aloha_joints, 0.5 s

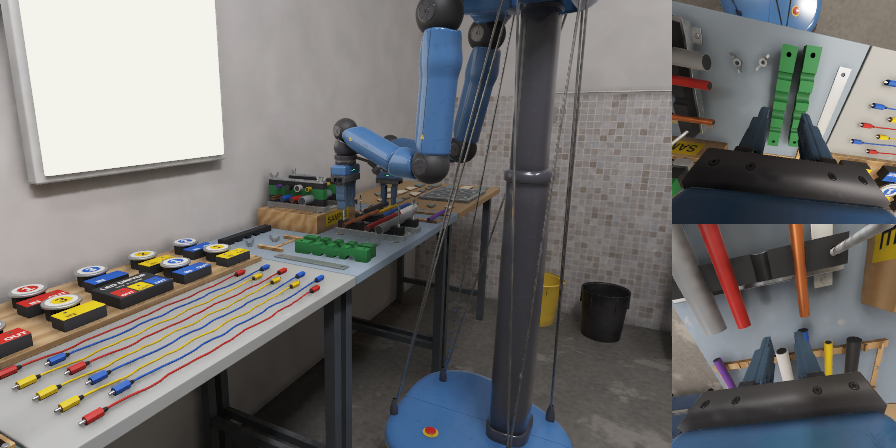R joints 15 5 91 0 -96 74, 455 -318 86, 0 1 -100, 100 1 0, 30. L joints -15 -4 115 0 -111 15, 389 134 160, 0 0 -100, 0 100 0, 42. Torso joints 805. Base. Camera -359 1423 456, 51 -83 -23, -86 -52 -1
[-0.259, -0.074, 2.010, -0.001, -1.937, 0.258, 0.44, 0.270, 0.087, 1.594, 0.007, -1.679, 1.294, 0.32, 0.805, 0.000, 0.000, 0.000]

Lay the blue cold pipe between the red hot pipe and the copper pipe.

[-0.259, -0.074, 2.010, -0.002, -1.937, 0.257, 0.44, 0.492, 0.265, 1.302, 0.001, -1.564, 1.071, 0.32, 0.805, 0.000, 0.000, 0.000]
